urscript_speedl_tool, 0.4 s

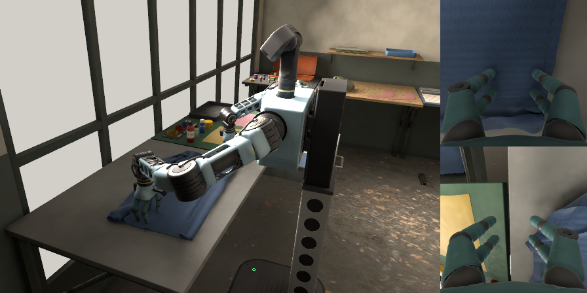R 78 735 1621, 12 95 28, -35 30 -88, 53, tips 19 -35 131, 19 34 131, -19 34 131, -19 -34 131. L -253 752 1061, 0 100 0, -36 0 -93, 57, tips 19 36 131, 19 -37 131, -19 -37 131, -19 36 131. Base. Camera 1512, 1 40 91, 100 -3 0

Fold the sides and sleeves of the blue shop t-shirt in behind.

speedl(in_tool([-0.012, 0.017, -0.030, -0.06, -0.02, -0.04]), a=5) # right
rq_move(132) # right
set_thumb([0.000, -0.005, 0.000]) # right
set_index([0.000, 0.007, 0.001]) # right
set_middle([0.000, 0.007, 0.001]) # right
set_ring([0.000, -0.007, 0.001]) # right
speedl(in_tool([0.013, 0.003, -0.039, 0.00, 0.00, -0.17]), a=5) # left
rq_move(124) # left
set_thumb([0.000, 0.000, 0.000]) # left
set_index([0.000, 0.000, 0.000]) # left
set_middle([0.000, 0.003, 0.000]) # left
set_ring([0.000, 0.000, 0.000]) # left
set_base([0.000, 0.000, 0.000])
